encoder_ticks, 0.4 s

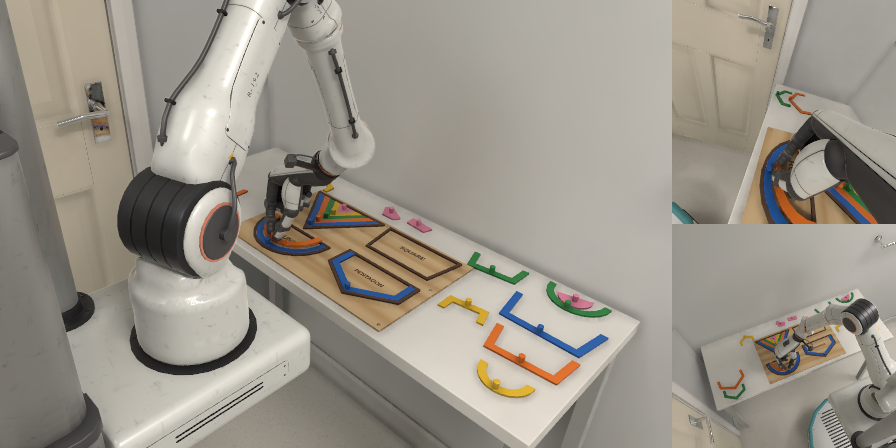R joints -17 33 116 51 53 -123, 442 295 39, -29 8 -95, 21 98 2, 0, tips 22 51 176, 23 80 178, 9 63 94, -14 60 84, -31 57 76. Torso joints 551. Base. Camera -235 -553 690, 62 60 -51, 71 -70 3
1850,2426,3372,2633,2655,649,0,22,51,176,23,80,178,9,63,94,-14,60,84,-31,57,76,551,0,0,2048

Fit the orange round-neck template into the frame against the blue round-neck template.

1846,2421,3391,2667,2629,629,0,23,56,175,24,75,177,9,63,95,-15,60,84,-30,57,76,551,0,0,2048
